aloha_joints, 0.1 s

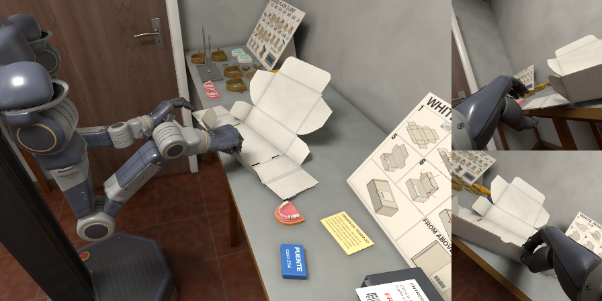R joints 19 6 -6 123 18 -67 -6, 501 -228 63, 44 13 -89, 90 -4 44, 0, tips 15 39 123, 24 50 125, 6 51 124, -10 42 56, -22 42 51. L joints 26 -13 -69 105 -95 -53 93, 463 31 50, 82 1 -57, -54 -32 -78, 57, tips 15 -11 125, 21 -83 126, 4 -83 125, -13 -84 122, -27 -83 111. Torso joints 534. Base. Camera 163 -815 598, 37 69 -62, 87 -49 -3
[0.448, -0.224, -1.212, 1.835, -1.665, -0.933, 1.619, 0.60, 0.015, -0.011, 0.125, 0.021, -0.083, 0.126, 0.004, -0.083, 0.125, -0.013, -0.084, 0.122, -0.027, -0.083, 0.111, 0.339, 0.103, -0.107, 2.139, 0.320, -1.170, -0.113, 0.00, 0.015, 0.039, 0.123, 0.024, 0.050, 0.125, 0.006, 0.051, 0.124, -0.010, 0.042, 0.056, -0.022, 0.042, 0.051, 0.534, 0.000, 0.000, 0.000]

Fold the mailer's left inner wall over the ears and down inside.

[0.448, -0.224, -1.212, 1.835, -1.665, -0.933, 1.619, 0.60, 0.015, -0.010, 0.125, 0.021, -0.083, 0.125, 0.004, -0.083, 0.125, -0.013, -0.084, 0.122, -0.028, -0.087, 0.109, 0.384, 0.149, -0.058, 2.129, 0.450, -1.234, -0.078, 0.00, 0.021, 0.075, 0.104, 0.018, 0.032, 0.115, 0.004, 0.033, 0.113, -0.011, 0.043, 0.056, -0.021, 0.041, 0.052, 0.534, 0.000, 0.000, 0.000]
